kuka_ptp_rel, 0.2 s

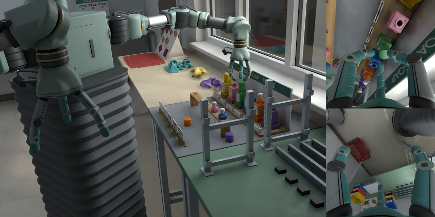R joints 98 55 -79 112 -127 131 101, 437 -285 334, 0 0 -100, 0 100 0, 142, tips 0 -82 147, 71 41 147, -71 41 147. L joints 86 90 -100 68 -112 92 61, 308 717 153, 0 0 -100, -37 93 0, 34, tips 0 26 146, 22 -12 146, -22 -13 146. Torso joints 425. Base. Camera 1024 -613 620, -63 68 -37, 76 65 -9

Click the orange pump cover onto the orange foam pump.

R: PTP_REL {A1 0.00, A2 -0.07, A3 -0.02, A4 -0.06, A5 -0.02, A6 0.01, A7 0.00}
L: PTP_REL {A1 -0.45, A2 4.61, A3 0.92, A4 12.16, A5 -2.31, A6 -0.22, A7 6.26}
L: GRIP(42.2)
L: SET_thumb({thumb_x 0.0, thumb_y 1.3, thumb_z 0.4})
L: SET_index({index_x 1.1, index_y -0.6, index_z 0.5})
L: SET_middle({middle_x -1.2, middle_y -0.6, middle_z 0.5})
